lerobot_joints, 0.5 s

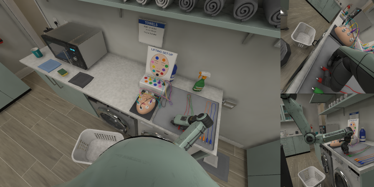R joints 44 13 87 31 -101 -103, 471 -250 5, 5 -17 -99, 46 88 -12, 7, tips 22 38 129, 24 75 130, 8 52 90, -13 48 80. Torso joints 799. Base. Camera 104 8 871, 60 7 -80, 11 -99 0
{"j1.pos": 44.0, "j2.pos": 13.5, "j3.pos": 86.6, "j4.pos": 31.0, "j5.pos": -101.4, "j6.pos": -103.0, "grip.pos": 6, "thumb_x.pos": 22.0, "thumb_y.pos": 37.8, "thumb_z.pos": 128.5, "index_x.pos": 23.9, "index_y.pos": 75.1, "index_z.pos": 130.1, "middle_x.pos": 8.1, "middle_y.pos": 52.2, "middle_z.pos": 89.7, "ring_x.pos": -13.3, "ring_y.pos": 48.1, "ring_z.pos": 79.7, "t1.pos": 798.6, "forward.pos": 0.0, "left.pos": 0.0, "turn_left.pos": 0.0}

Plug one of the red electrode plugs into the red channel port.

{"j1.pos": 46.2, "j2.pos": 13.8, "j3.pos": 82.3, "j4.pos": 39.7, "j5.pos": -100.8, "j6.pos": -104.7, "grip.pos": 6, "thumb_x.pos": 22.8, "thumb_y.pos": 38.0, "thumb_z.pos": 128.6, "index_x.pos": 23.8, "index_y.pos": 75.5, "index_z.pos": 130.3, "middle_x.pos": 8.1, "middle_y.pos": 52.9, "middle_z.pos": 89.7, "ring_x.pos": -13.4, "ring_y.pos": 48.1, "ring_z.pos": 79.8, "t1.pos": 798.6, "forward.pos": 0.0, "left.pos": 0.0, "turn_left.pos": 0.0}
